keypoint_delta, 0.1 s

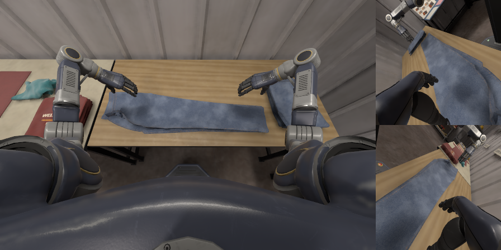R 339 544 427, 0 99 15, -100 1 -3, 96, tips 15 -12 123, 21 106 124, 4 106 126, -13 107 122, -28 104 102. L -341 544 429, 0 99 15, -99 -2 13, 96, tips 15 12 123, 21 -105 124, 4 -106 126, -13 -107 121, -27 -103 103. Base. Head 0 66. Camera 1537, 0 91 41, 100 0 0

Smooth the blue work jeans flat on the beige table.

Rt500500500i500499500m500500500l500500500 L497502503521501491480499505t500484502i500516501m500512500r500514500l500511505 B500500500
